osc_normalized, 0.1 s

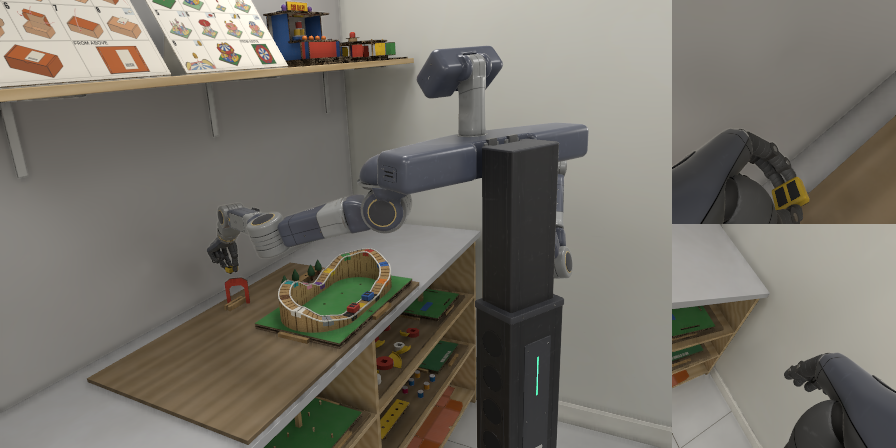R 299 -521 173, 0 0 -100, 83 -56 0, 96, tips 15 -12 123, 21 106 124, 4 106 125, -13 107 122, -28 104 102. L 701 421 127, 5 -15 -99, -95 -30 0, 21, tips 15 -29 124, 24 -65 125, 7 -65 125, -10 -43 56, -22 -42 50. Base. Camera -918 854 725, 85 -44 -28, -47 -88 -8

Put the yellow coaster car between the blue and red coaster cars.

[0.000, 0.000, 0.000, 0.000, 0.000, 0.000, -1.00, 0.000, 0.000, 0.000, 0.000, 0.000, 0.000, 0.000, 0.000, 0.000, 0.000, 0.000, 0.000, 0.000, 0.000, 0.000, -0.052, -0.038, 0.049, 0.002, -0.001, -0.115, 0.87, 0.000, 0.000, 0.000, 0.000, 0.000, 0.000, 0.000, 0.000, 0.000, 0.000, 0.000, 0.000, 0.000, 0.000, 0.000, 0.000, 0.000, 0.000]
